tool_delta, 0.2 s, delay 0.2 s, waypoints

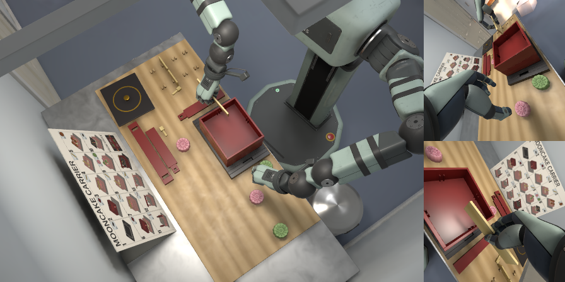R -30 1180 560, 15 97 16, -67 22 -70, 0, tips 15 35 104, 18 48 103, 4 46 102, -11 56 102. L 123 1176 286, 0 100 -1, 87 -1 -50, 37, tips 12 -5 104, 13 -73 105, 5 -36 62, -8 -34 55. Base. Camera 1351, -3 94 33, 100 3 0

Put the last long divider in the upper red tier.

R587519491501500499501t501515494i499493497m500495497 L500500500501500501501t500500500i500500500m500499500r500500499 B500500500
